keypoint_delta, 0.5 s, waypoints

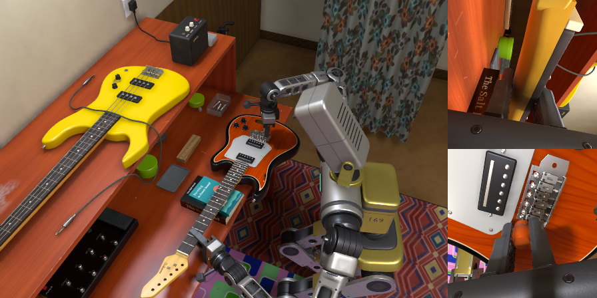R 139 1267 1274, -3 100 -5, -6 5 100, 17. L -140 1283 800, -68 1 73, 3 -100 5, 22. Base. Camera 1368, -2 73 68, 100 3 0

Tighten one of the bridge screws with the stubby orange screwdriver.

R499502500480501528521499472 L500504499498522499500477502 B500500500
